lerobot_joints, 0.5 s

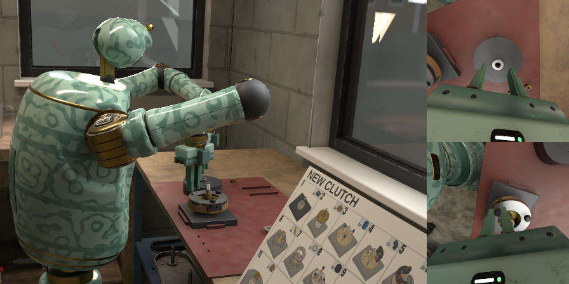R joints 123 17 -105 127 -103 85 -40, 337 -32 93, 0 0 -100, 86 50 0, 14. L joints 117 41 -105 122 127 -96 78, 421 152 89, 0 0 -100, 50 87 0, 44. Torso joints 255. Base. Camera -57 -1376 571, 31 92 -24, 95 -30 5
{"right_j1.pos": 122.6, "right_j2.pos": 17.2, "right_j3.pos": -104.8, "right_j4.pos": 126.6, "right_j5.pos": -102.6, "right_j6.pos": 84.8, "right_j7.pos": -39.8, "right_grip.pos": 13, "left_j1.pos": 116.9, "left_j2.pos": 40.9, "left_j3.pos": -104.9, "left_j4.pos": 122.1, "left_j5.pos": 126.5, "left_j6.pos": -95.9, "left_j7.pos": 78.4, "left_grip.pos": 40, "t1.pos": 254.5, "forward.pos": 0.0, "left.pos": 0.0, "turn_left.pos": 0.0}

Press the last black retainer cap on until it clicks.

{"right_j1.pos": 121.9, "right_j2.pos": 16.9, "right_j3.pos": -105.5, "right_j4.pos": 126.6, "right_j5.pos": -103.4, "right_j6.pos": 84.2, "right_j7.pos": -39.2, "right_grip.pos": 6, "left_j1.pos": 116.9, "left_j2.pos": 41.0, "left_j3.pos": -104.9, "left_j4.pos": 122.1, "left_j5.pos": 126.6, "left_j6.pos": -95.9, "left_j7.pos": 78.2, "left_grip.pos": 40, "t1.pos": 254.5, "forward.pos": 0.0, "left.pos": -0.2, "turn_left.pos": 0.0}
